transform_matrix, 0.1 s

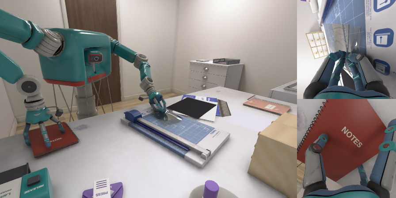R 136 -464 25, 3 3 -100, -59 -80 -4, 103, tips 0 -63 126, 99 0 106, 0 53 128, -98 0 106. L 562 -121 35, 58 -62 -53, -77 -21 -60, 0, tips 0 5 123, 8 0 124, 0 -8 126, -5 0 123. Camera 656 -879 376, -21 92 -34, 97 23 1
right matrix: 0.804 -0.594 0.027 0.136 -0.595 -0.803 0.026 -0.464 0.007 -0.037 -0.999 0.025; gripper: 0.103; thumb: 0.000 -0.063 0.126; index: 0.099 0.000 0.106; middle: 0.000 0.053 0.128; ring: -0.098 0.000 0.106
left matrix: -0.263 -0.775 0.575 0.562 -0.754 -0.207 -0.623 -0.121 0.602 -0.598 -0.530 0.035; gripper: 0.000; thumb: 0.000 0.005 0.123; index: 0.008 0.000 0.124; middle: 0.000 -0.008 0.126; ring: -0.005 0.000 0.123

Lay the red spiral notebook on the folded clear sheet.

right matrix: 0.802 -0.597 0.003 0.149 -0.597 -0.802 0.003 -0.476 0.000 -0.004 -1.000 0.024; gripper: 0.000; thumb: 0.000 -0.016 0.122; index: 0.097 0.000 0.108; middle: 0.000 -0.006 0.111; ring: -0.098 0.000 0.107
left matrix: -0.253 -0.777 0.576 0.563 -0.756 -0.213 -0.619 -0.121 0.604 -0.592 -0.533 0.032; thumb: 0.000 -0.029 0.091; index: -0.036 0.000 0.072; middle: 0.000 0.038 0.067; ring: 0.037 0.000 0.070
